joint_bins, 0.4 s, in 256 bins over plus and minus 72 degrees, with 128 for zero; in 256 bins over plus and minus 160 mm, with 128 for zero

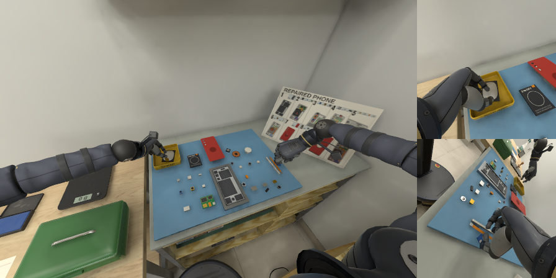R joints 74 83 -92 87 126 -65 -101, 441 -456 930, 15 -6 -99, 3 100 -5, 3, tips 18 33 106, 18 60 108, 6 43 74, -10 40 66, -21 39 59. L joints 83 40 -101 99 46 -41 95, 608 76 958, 3 -47 -88, -100 -7 0, 6, tips 15 -32 125, 16 -62 126, 7 -44 74, -10 -40 66, -21 -39 59. Torso joints 742. Base. Camera 130 -20 1459, 71 -18 -68, -24 -97 0

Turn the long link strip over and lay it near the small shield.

126 139 129 148 108 154 186 8 128 128 128 128 128 128 128 128 128 128 128 128 128 128 128 128 128 128 128 128 128 128 14 128 128 128 128 128 128 128 128 128 128 128 128 128 128 128 128 128 128 128
